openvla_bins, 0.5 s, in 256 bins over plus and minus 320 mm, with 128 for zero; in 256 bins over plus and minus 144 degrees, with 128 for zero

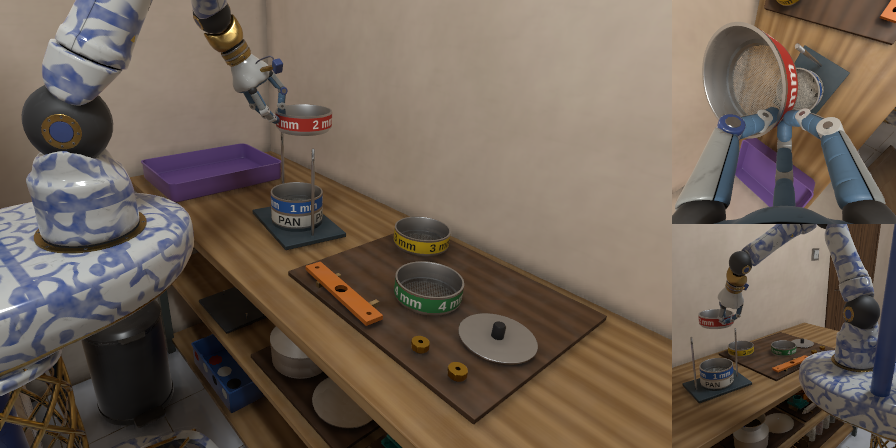R -141 -251 1079, 43 68 59, -78 61 -14, 4, tips 0 -14 147, 6 5 145, -7 5 145. Base. Camera 553, 3 -90 -43

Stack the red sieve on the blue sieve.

121 164 150 128 128 128 0 128 128 128 128 128 128 128 128 128 128 128 128
